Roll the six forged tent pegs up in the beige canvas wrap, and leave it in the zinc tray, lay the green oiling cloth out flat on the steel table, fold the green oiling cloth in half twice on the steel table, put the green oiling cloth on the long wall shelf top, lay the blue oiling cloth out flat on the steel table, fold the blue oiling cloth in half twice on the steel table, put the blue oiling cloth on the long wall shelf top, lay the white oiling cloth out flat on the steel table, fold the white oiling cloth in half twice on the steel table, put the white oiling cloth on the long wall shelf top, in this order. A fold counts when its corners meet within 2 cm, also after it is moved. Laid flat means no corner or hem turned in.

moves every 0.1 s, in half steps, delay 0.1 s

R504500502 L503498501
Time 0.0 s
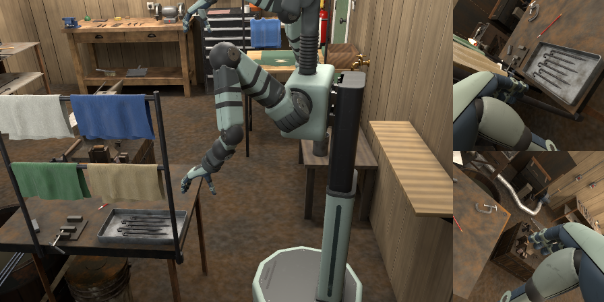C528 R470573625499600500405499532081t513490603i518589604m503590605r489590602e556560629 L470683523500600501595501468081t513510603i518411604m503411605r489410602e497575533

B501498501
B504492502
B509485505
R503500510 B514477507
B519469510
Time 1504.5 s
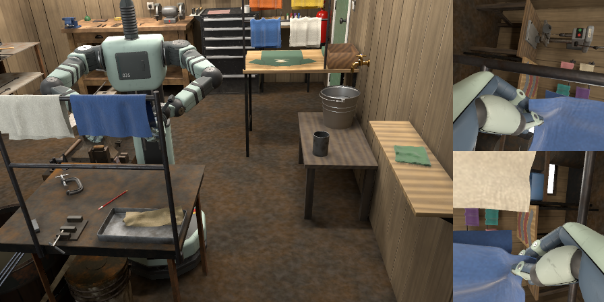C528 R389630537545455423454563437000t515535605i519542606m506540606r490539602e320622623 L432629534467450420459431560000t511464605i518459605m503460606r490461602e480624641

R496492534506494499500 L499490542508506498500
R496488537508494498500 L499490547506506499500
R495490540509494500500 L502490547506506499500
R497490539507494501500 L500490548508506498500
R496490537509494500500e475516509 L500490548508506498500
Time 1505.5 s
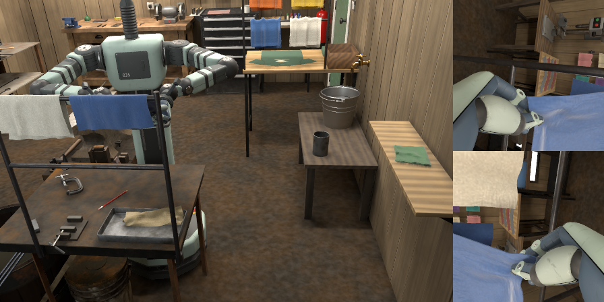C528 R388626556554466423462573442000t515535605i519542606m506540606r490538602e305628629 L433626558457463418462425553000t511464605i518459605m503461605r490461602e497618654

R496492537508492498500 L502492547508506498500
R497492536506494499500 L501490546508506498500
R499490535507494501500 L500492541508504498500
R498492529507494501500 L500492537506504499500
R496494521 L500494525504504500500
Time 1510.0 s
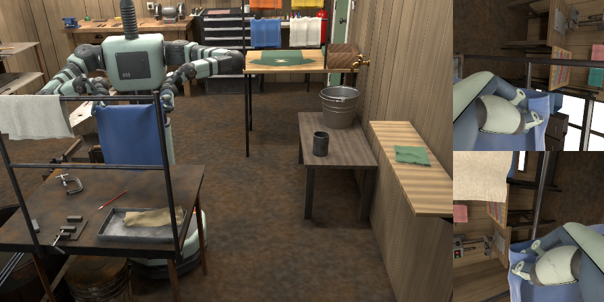C528 R387624567558472424467577446000t516535605i519543606m506540606r490538602e306639636 L433624572451471418463421549000t511464605i518459605m503461605r490461602e504613663

L507494512500500500500 B472529486
B465536482
B459542479
L504500502 B456546477
B455547476
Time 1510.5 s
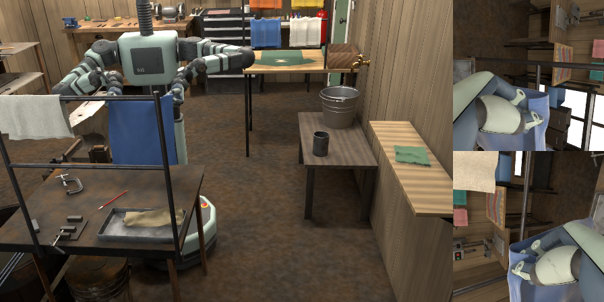C528 R396624589553472420463577448000t515535605i519542606m506540606r490538602e319639661 L442623590445471421467421552000t512464605i518459605m503461605r490461602e519613675

B456546476
B458543478
B462539480
B468533484
B475526487
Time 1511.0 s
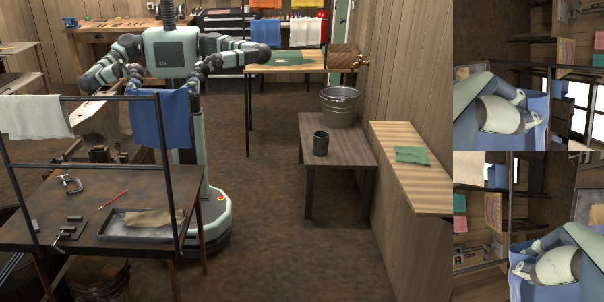C528 R408624611547472416459577451000t515535605i519542606m506540606r490538602e336639689 L454624609440471426471421554000t512464604i518459605m503461605r490461602e536613687

B484517491
B493508496
hold
hold
hold
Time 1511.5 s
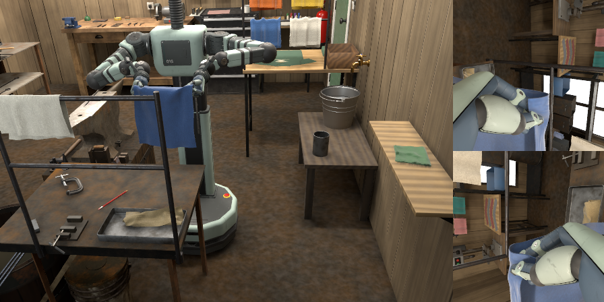C528 R409624614545472415458577452000t515535605i519542606m506540606r490538602e339639695 L455624611438472427472421554000t512464604i518459605m503461605r490461602e539613689

R505496509500500500500
R506494510
hold
hold
hold
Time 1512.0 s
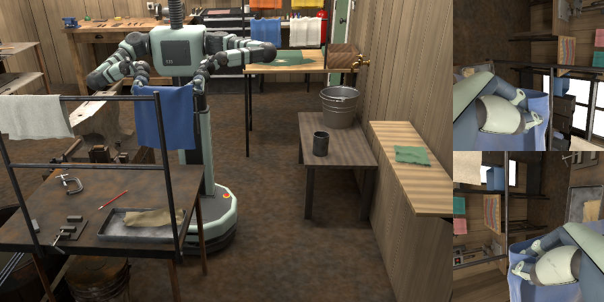C528 R410624615545472415458577452000t515535605i519542606m506540606r490538602e340639695 L456624612438471427472421555000t512464604i518459605m503461605r490461602e540613690

hold
hold
hold
hold
hold
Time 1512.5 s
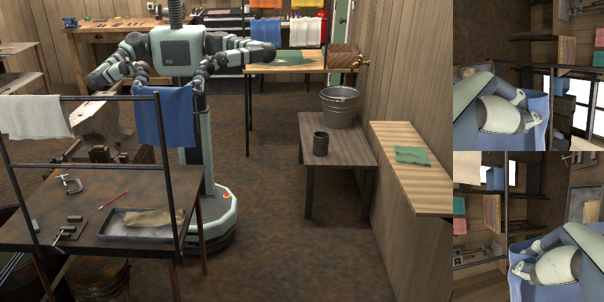C528 R410624615545472415458577452000t515535605i519542606m506540606r490538602e340639695 L456624612438471427472421555000t512464604i518459605m503461605r490461602e540613689

hold
R499500503 L499500503
R499508503e500508500 L499508503e499510498
R498520504e500522500 L499520503e499524498
R499534503e499534498 L499534503e499536498
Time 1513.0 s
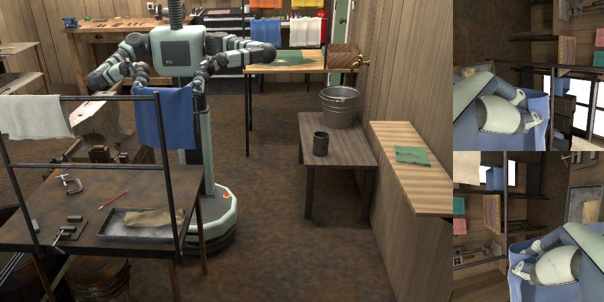C528 R410625615545472415458577452000t515535605i519542606m506540606r490538602e340640695 L456625612438471427472421555000t512464604i518459605m503461605r490461602e540614690

R499544503e496536500 L499544503e499544498
R498550501e494534501 L499548503e499546498
R499546503e496536500 L499546503e499546498
R498542504e498538501 L499542503e499544498
R498536504e500540500 L499536503e499540498
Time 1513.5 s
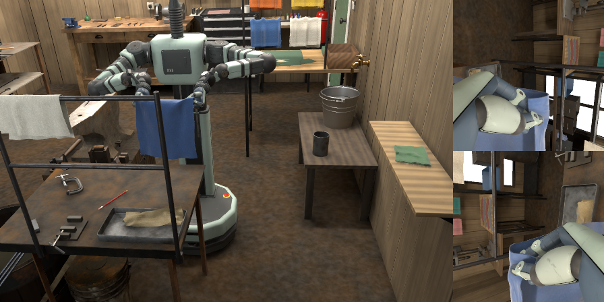C528 R410638615545472415458577452000t515535605i519542606m506540606r490538602e339649695 L456638612438471427472421555000t512464604i518459605m503461605r490461602e540625690

R499538503e502540499 L499538503e499540498
R499538503e502540499 L499538503e499540498
R499538503e500538500 L499538503e499540498
R499536503e500536500 L499534503e499538498
R498534504e499536498 L499534503e499536498
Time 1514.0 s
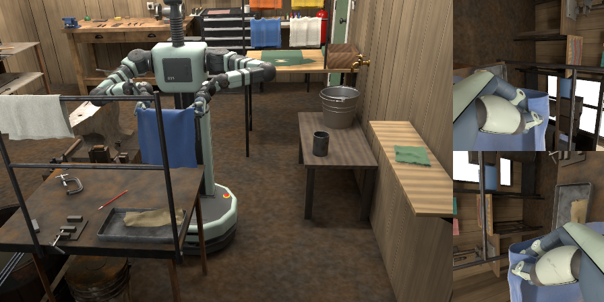C528 R410648615545472415458577452000t515535605i519542606m506540606r490538602e339660695 L456648612438471427472421555000t512464604i518459605m503461605r490461602e540636690

R498536504e501540497 L499536503e499540498
R499538503e502544499 L499540503e499544498
R499538503e502542499 L499538503e499542498
R499532503e505544497 L499532503e499538498
R499520503e510542497 L499520503e498530497
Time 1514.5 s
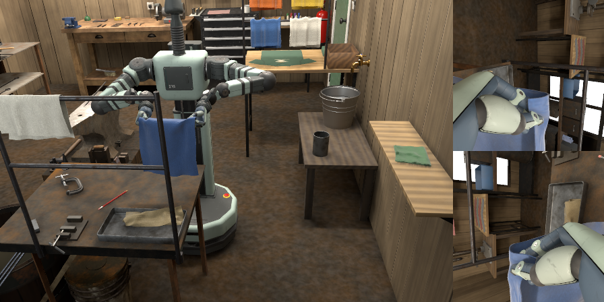C528 R410659615545472415458577452000t515535605i519542606m506540606r490538602e339671695 L456659612438471427472421555000t512464604i518459605m503461605r490461602e540646690

Re505526497
R499500503 L499498503
hold
hold
hold
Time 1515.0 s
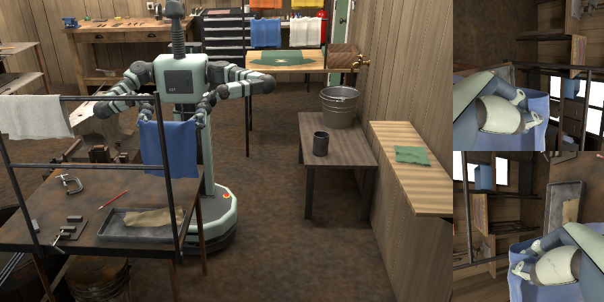C528 R410661615545472415458577452000t515535605i519542606m506540606r490538602e340676695 L456660612438471427472421555000t512464604i518459605m503461605r490461602e540650689

hold
hold
hold
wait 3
R494498494 L494500494
R488498484503500501500 L488500484502500499500
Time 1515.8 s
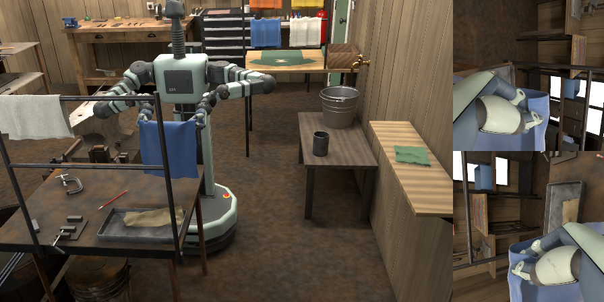C528 R410661615545472415458577452000t515535605i519542606m506540606r490538602e340676695 L456660612438471427472421555000t512464604i518459605m503461605r490461602e539650689

R477498467506500499500 L480500468506500499500
R469500453509500500500 L471498452508498498500
R464502445509502500500e499474489 L464500445510498497500
R462504441511502499500e494456485 L463502443510498497500
R463504447512500500500e492454486 L466506448511498496500
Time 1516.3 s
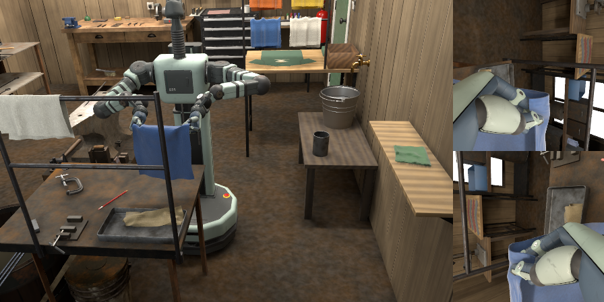C528 R403661603544477413458580458000t515535605i519542606m506540606r490538602e340671692 L449661600438477425470418549000t512464604i518459605m503461605r490461602e528648680

R468506456512500500500 L470508455511498496500
R473506465512502500500 L476506465511498496500
R481508474512502500500 L481508474511496496500
R487510485512500500500 L488512484510496497500
R493514492511500499500e507484492 L493516492511498499500
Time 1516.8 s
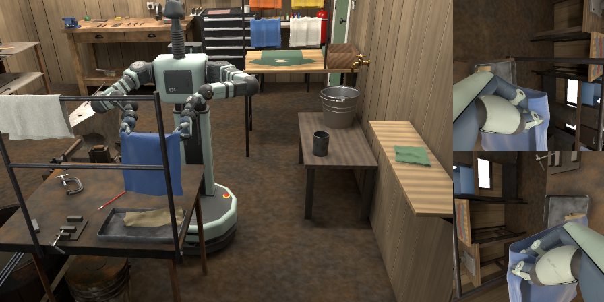C528 R396664592544487411458585467000t516535605i519542606m506540606r490538602e342666690 L441664589440487421466415540000t512464604i518459605m503461605r490461602e517646673

R498524501512502498500e505484493 L498526501512498498500
R498538508513502499500 L502538508513498499500
R501550513512502498500 L502552515512498500500
R501558518512502498500 L501558518512498500500
R500554521513502499500 L502554520513498499500
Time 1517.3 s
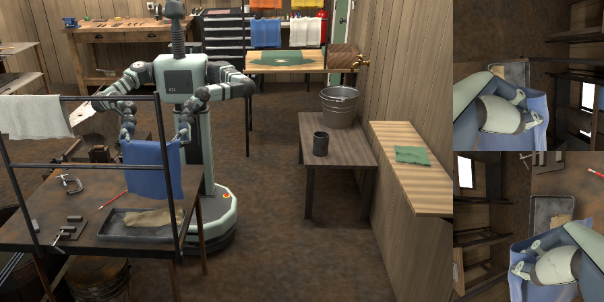C528 R396672593543495410459588476000t516535605i519542606m506540606r490538602e342666689 L441673590441495420465412531000t512464604i518459605m503461605r490461602e515648672

R502546524513502499500 L502546524515498498500
R503540530515504498500 L503540530515498498500
R502538536515504498500 L504538535515498498500
R504534539516502500500 L506534538515496498500
R503534542516502500500 L506532543515496498500
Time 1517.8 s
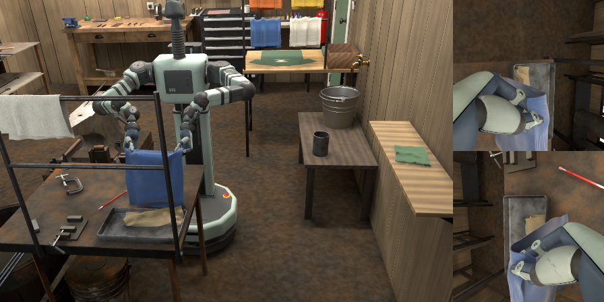C528 R396687600541508409460591490000t516535605i519542606m506540606r490538602e343670690 L442687597442508419463409517000t512464604i518459605m503461605r490461602e515651672

R502534545515502498500e497490499 L503532546515498498500e499514503
R504534548517502497500e492476498 L504534548517498497500
R502532547518504499500e491474496 L505534545517498497500
R502532545516504500500e500480496 L504532544515498498500
R503532542516504500500e500484496 L504534544515496498500
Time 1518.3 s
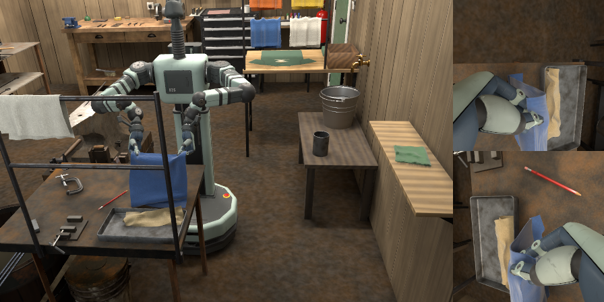C528 R397696611539520410461592503000t516534605i519542606m506540605r490538602e341667690 L443696607444520419461408504000t512464604i518459605m503461605r490461602e515653672

R503534542516504500500e500484496 L506534543517496497500
R503534542516504500500e500484496 L503534542516496496500e492498493
R503536542518502499500e502484495 L504534539516496496500e491488496
R502534540518502499500e500482496 L504532539517496497500e491484496
R503534542517504502500e503482494 L505534541517496497500e490486494
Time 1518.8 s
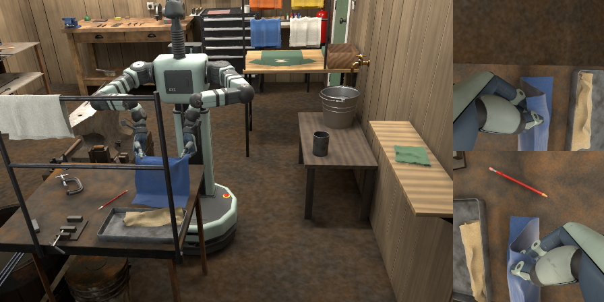C528 R399706621537532413462591518000t516534605i519542606m506539605r490538602e341662689 L444706618447533421459409490000t512464604i518459605m503461605r490461602e514653672

R503534542517504502500e508484493 L503534542517496497500e487486493
R503534542516504500500e504488495 L505534541517496497500e488484495
R503534542518504499500e504488495 L505532541517496497500e488484495
R503532542518504499500e506488494 L505532541516496496500e488488495
R503532542516504500500e506488494 L505534541516496496500e486498496
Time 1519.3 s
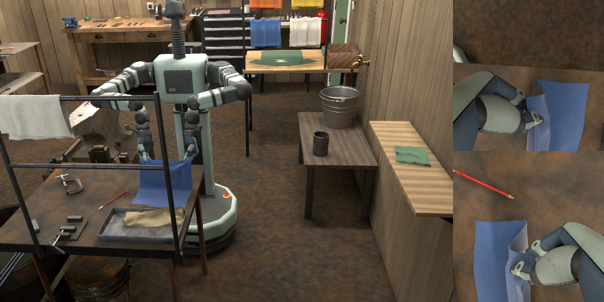C528 R400716633534547418463586534000t516534605i519542605m506539605r490538602e342658688 L445717630451547426457414473000t512463604i518459605m503461605r490461602e510649670

R503532542516502500500e506490494 L505534541517496497500e495506498
R503534542516502500500e506490494 L506532543517496497500e495502498
R503532542516504500500e512486493 L506532543517498497500e491494496
R504532544517504502500e511488491 L506532543514498497500
R502532545517502502500e512492493 L506532543514498497500
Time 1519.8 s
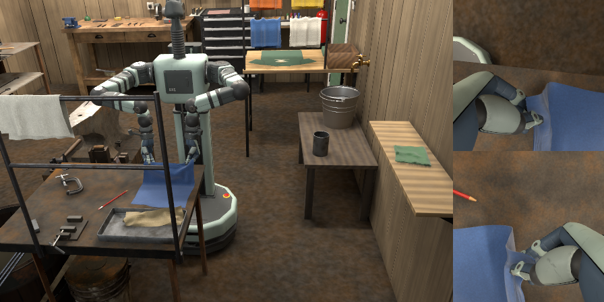C528 R401725643531557424464581546000t516534605i519542605m506539605r490538602e344655687 L446725640455557432456419461000t511463604i518459605m503461605r490461602e508649670

R504532544514502501500e512492493 L507534544516498496500
R504534544514502501500e512494493 L506534543515498494500
R502534545514502501500e510498494 L504534544515498494500
R502532545515500503500e512500493 L504532544514498497500
R502530545517500502500e515500494 L506532547514498497500e487510498
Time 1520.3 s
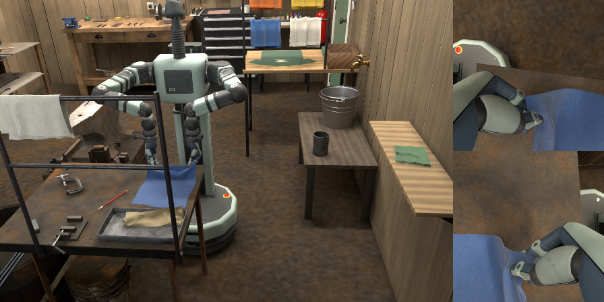C528 R402735655529568433465573559000t516534605i519542605m506539605r490538602e348653684 L447736652459569440454428449000t511463604i518459605m503462605r490461602e505654669

R502528545514502501500 L508528546513498495500e484498495
R504526548514502501500 L506524547513498495500e482502496
R503522549514502501500 L506522547514498497500
R502516545510500501500 L507516544510498497500
R503512542505500502500 L507512540505500497500
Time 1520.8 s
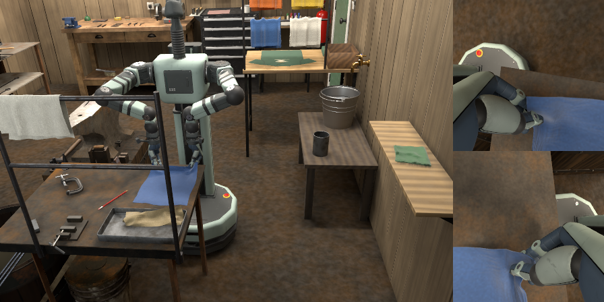C528 R403743667527577442465564568000t516534605i519541605m506539605r490538602e350656683 L448743664462577448453436440000t511464604i518459605m503462605r490461602e502655668

R502506531503500501500 L506508531
R500502521 L505504520502500499500
R499502510
hold
hold
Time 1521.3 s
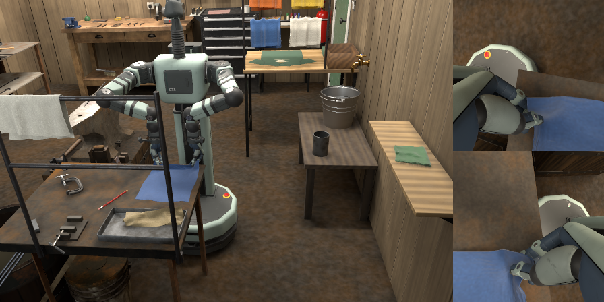C528 R404744673527578443465563569000t516534605i519541605m506539605r490538602e351657683 L448744670463578450452437439000t511464604i518459605m503462605r490461602e501657668

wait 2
R500498500 L502498499
R501496497t500523489i497488494m498496497r500502500 L501498497t504479490i498513494m501504497r500498500
R500496496t498512496i498495498m498500499r500503500 L500496496t502490497i499506498m500500499r500497500
R502496495t497500499i498503500m499506500r500507500 L499496494t501503500i499496500m500493500r500493500
R502496495t497502499i497502500m499504500r500503500 L499496494t501501500i499499500m500496500r500497500
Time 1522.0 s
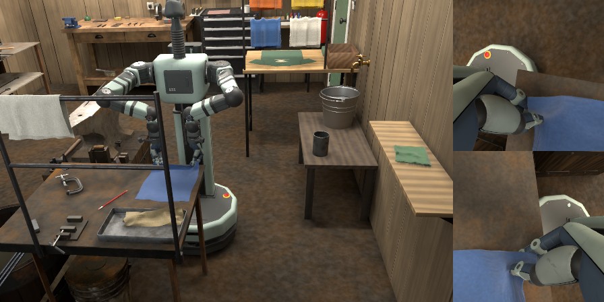C528 R404744672527578443465563569000t516534605i521542605m504539605r490540602e351657683 L448744669463578450452437438000t512463604i518458605m504461605r490460602e501656668

R503496494t498499499i498503499m499507501r500505500 L497496495t501505500i499496499m500492501r500495500
R504494495t498500499i498501499r500502500 L496494498t501499499i500498499m500497500r500499500
Rt499496500i498504499m499507501r500505500 L496494500t501502499i500493498m500496500r500496500
R503496501t500498500i500502500m500502500r500502500 L496496500i500495498m500499500r500498500
R504496502t500495500i501505500m500503500r500505500 L497496502t500505500i500494500m500496500r500495500
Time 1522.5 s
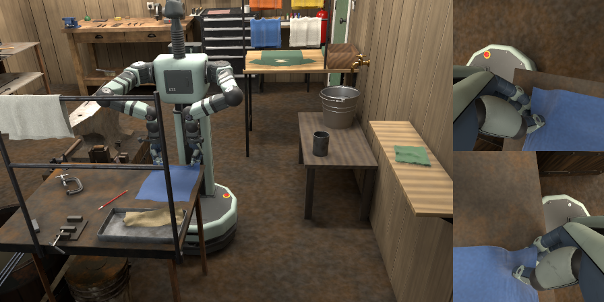C528 R404743671527578443465563569004t512531604i516547605m503549606r490547602e351656683 L448743668463578450452438439003t513468604i517453604m503453605r490453602e501655668

R504494502t501498500i501502501m501501500r500502500 L497496502i500497501
R504494507t501495500i501504500m500504500r500505500 L498494508t500506500i500496501m500494500r500494500
R503496514t500498500i500501500m500501500r500502500 L499494514t500503500i500498501m500497500r500497500
R504496523502502499500t500495500i500504500m500504500r500505500 L499494523501498502500t500505500i500496500m500495500r500495500
R505494529t500499500i500502500m500501500r500501500 L500496528t500502500i500498500m500498500r500497500
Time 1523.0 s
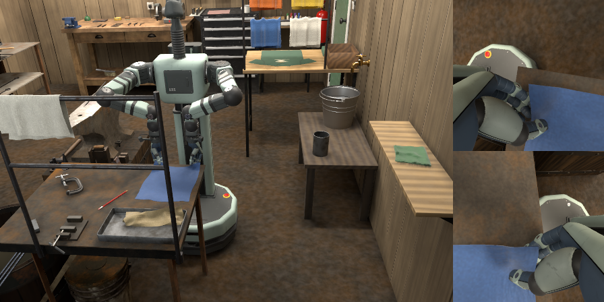C528 R405742672527578443465563569012t513527604i518552605m503552605r490552602e352656683 L447742669463578450452437439014t512474604i517447605m503447605r490447602e500655668

R506494531t500496500i500504500m500504500r500504500e507492496 L500496532t500505500i500495500m500495500r500495500
R506496531t500499500i500501500m500501500r500501500 L500496532502500499500t500502500i500498500m500498500r500498500e488486495
R503496526503502501500t500496500i500504500m500505500r500504500 L501496527t500505500i500496500m500495500r500495500e488482495
R504496519t500499500i500501500m500502500r500501500 L501496518502498499500t500502500i500498500m500498500r500498500
R503498510t500495500i500504500m500504500r500504500 L499498510t500505500i500495500m500495500r500496500
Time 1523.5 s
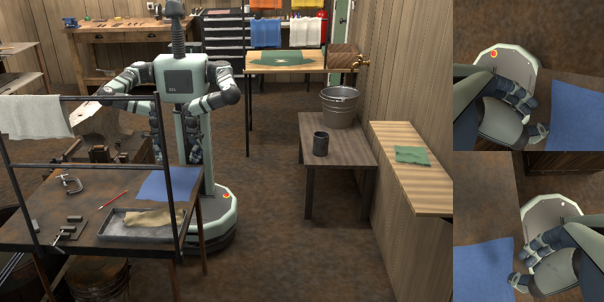C528 R406741679527579444466562571020t512523604i518556605m503556606r490556602e353655682 L447741676463579450453438437024t512478604i517442605m503442605r490442602e498653667

R504500502t500498500i500501500m500501500r500501500 L498500504t500502500i500498500m500498500r500499500
R503502501t500495500i500504500m500504500r500504500 L497502502t500505500i500496500m500496500r500496500
R503504501503500501500t500499500i500501500m500501500r500501500 L497504502502500499500t500502500i500498500m500499500r500498500
R503504501t500496500i500504500m500504500r500504500 L497504499t500505500i500495500m500496500r500495500
R504506500t500499500i500501500m500501500r500501500 L497504499502500499500t500502500i500499500m500498500r500498500
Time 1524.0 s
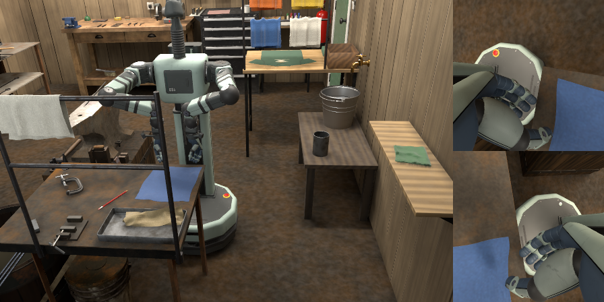C528 R407742680526579445466561572029t512519604i518560605m503560606r489560602e354655682 L447742678464579451453439436034t512484604i517437605m503437605r490437602e497653667

R503506498t500496500i500504500m500504500r500504500 L497506499t501505500i500496500m500495500r500496500
R503508498501500502500t500499500i500501500m500501500r500501500 L496508498t501502500i500499500m500498500r500499500
R502510496t500496500i500504500m500504500r500504500 L496510498502500499500t500505500i500496500m500496500r500496500
R502510495t501499500i500501500m500501500r500501500 L497510495t500502500i500498500m500499500r500498500
R501510493502500499500t501496500i500506500m500504500r500504500 L496512493t500504500i500492501m500496500r500495500
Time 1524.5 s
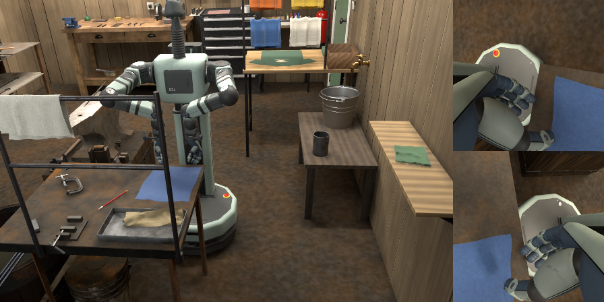C528 R408744679525580446465560572035t512515604i518562605m503563605r489564602e356657681 L446744677465581452452441435043t513489604i517436604m503432605r489432602e496654667

R501512490t500499500i500504500m500503500r500501500 L495514491500500500500t500501500i500492501m500499500r500499500
R503512489500500500500t500496500i500510501m500508501r500504500 L494514490t500504500i501486501m500496500r500497500
R503514489t500493500i500515501m500513501r500506500 Lt500506500i501479501m500494500r500494500
Rt500490500i500522500m501518501r500509500 L495512491t500509500i501471500m500491500r500491500
Rt500489500i500528499m501524501r500511500 Lt500511500i501465497m500490500r500489500
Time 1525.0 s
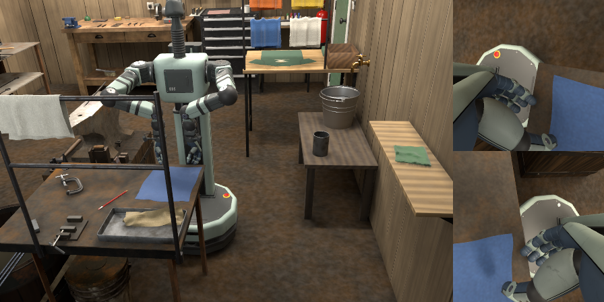C528 R408744679525581447465558573039t513511604i518561604m503564603r489569602e356657681 L446745676466581453452442435048t512494604i517439604m503427605r489427602e495655667

Rt500489500i500533497m501527499r500511500 Lt500511500i501460493m500490500r500490500
Rt500489500i500538493m501530498r500510500 Lt500507500i501460492
Rm500530498 Li501460491
R500520496i500539492m499502501 Li501460491
Ri500539491m499491503 Li501460490
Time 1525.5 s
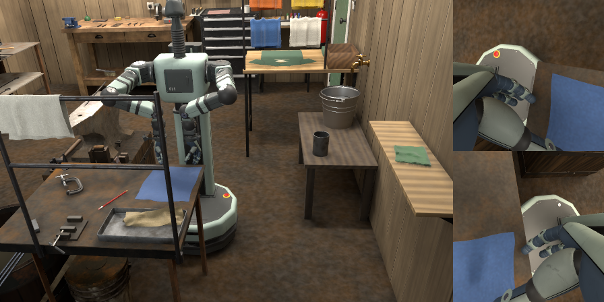C528 R408743678525581447465559573075t512494604i517565605m504596602r489585603e357656681 L445744676466581452452441435070t512507604i517435605m503415605r489414603e494654667

Ri500540491m500488503 Li500460490
Ri501540490 Li500459490
Ri501540489m500497500 L501522497501500502500
Ri501541489 Li501459489
Ri501542487
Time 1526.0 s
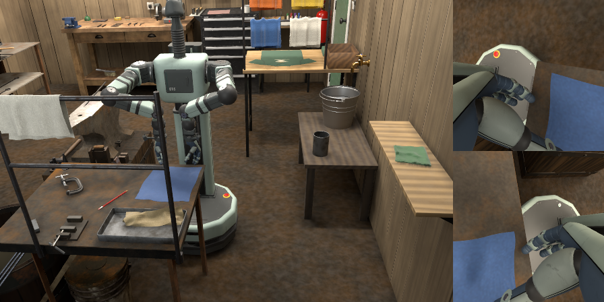C528 R408743678525581447465559573071t512493604i517566606m504586605r489585603e357656681 L445743675466581453451442435070t512507604i517434605m503415605r489414603e494654667

Ri502544485 Li501457488
Ri502545484 Li501456486
Ri502546482 Li501455485
Ri502547481 Li501454483
Li501453482
Li501452481
L502526499
hold
Li502452481
hold
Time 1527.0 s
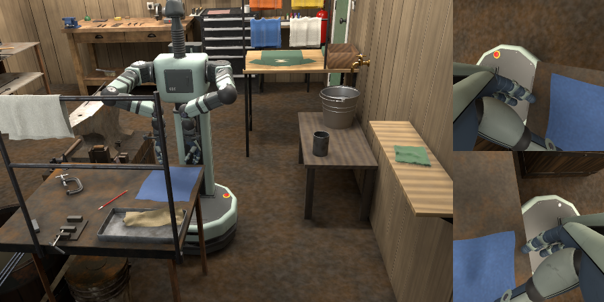C528 R408742678525581447465559573071t512493604i517568607m503585605r489585602e357655681 L445743675466581453451441435071t512507604i517433607m503415605r489414603e494654667

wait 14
Ri503546481
hold
hold
hold
hold
Ri502546481
hold
hold
hold
hold
hold
hold
hold
hold
hold
hold
hold
hold
hold
R497528502
R498528504 L502526503
R497528506 L503526505
R498526508 L503526510
R497526511 Li501453481
R498526513 L504526511
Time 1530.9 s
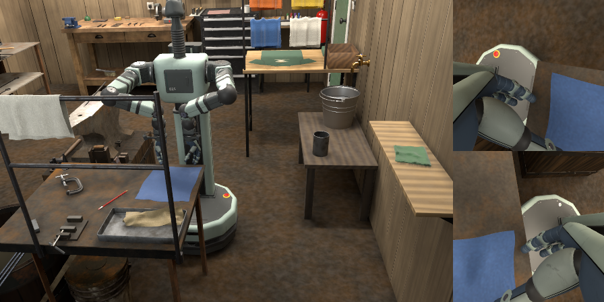C528 R408742678525581446465559573071t512493604i518568607m503585605r489585602e357655681 L445743676466581452452441435071t512507604i518433607m503415605r489414603e494654667

R498532513503500498500i501547481 L503530510
R497538511 L503536510
R498544508i500548482 L501544506504500502500i500451481
R501500497500500500500t500504500i500548484m500493500r500493500 L499500498500500500500
Rt500508500i500548487 L497498495
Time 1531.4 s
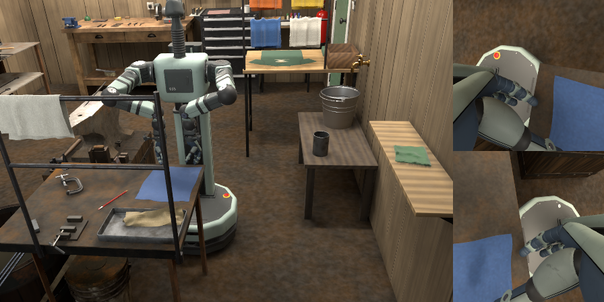C528 R408743679524581447464558573070t513494604i517569606m503584605r489584603e358655681 L445742676466581452451441436072t512507604i517431607m503415605r489414603e494653667

Ri500540487m500494500
Ri500529489 Li500506503
Ri501528490 Li500522512
Ri501527490 L498498504500500500500
Rt500496500i500507498m500504500r500504500 Li500511504
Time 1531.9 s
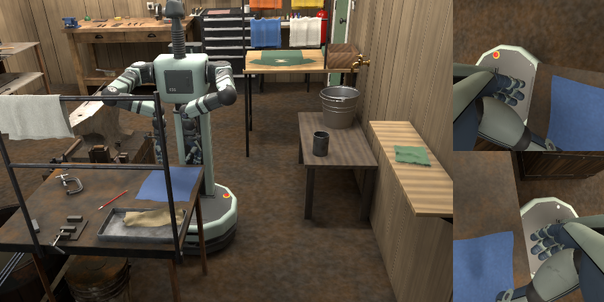C528 R408743678524582448463557573076t513501604i517601598m504578605r489579602e358654680 L445744676466581452451441435081t512507604i517408603m503415605r489414603e494654667

R498500501t500498500i500480508m500502500r500502500 L501498502t500501500i500502501m500498500r500498500
R500496504t500495500i500480509m500505500r500504500 L502498503
R500492504t500498500i500485505m500502500r500501500 L500496504m500499500
R500492504t500496500i500497502m500504500r500504500 L500494504t500501500i501498499m500499500r500499500
R500494504t500495499i500502500m500506500r500506500 L500492504
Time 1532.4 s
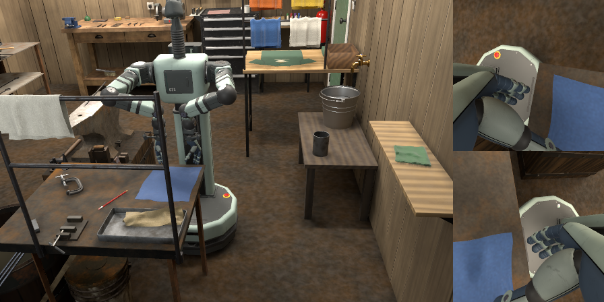C528 R408742679525581447464558573076t512495604i518585605m503583605r489583603e357654681 L445742676466581452451442435081t512508604i517414605m503413605r489412603e494653667

Ri500503500 L499492503
R502500503503500501500 L499494503502500499500i500497499
R502500503 L498494501503500498500
R500500504503500501500 L500494500
R498500504503500498500 L498494501502500499500
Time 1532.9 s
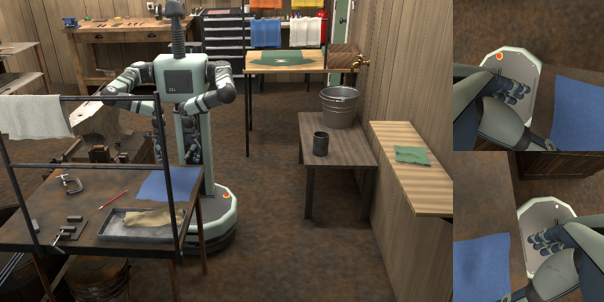C528 R408741679524582448464557574081t512491603i518588605m503588605r489588603e358654680 L445740676467582454451443434081t512509604i518414605m503412605r489412603e493651667

L498494501504500500500
R499500503503502501500 L497496499
L499496498502500499500
L499498498
R499500503502500499500 L497498499
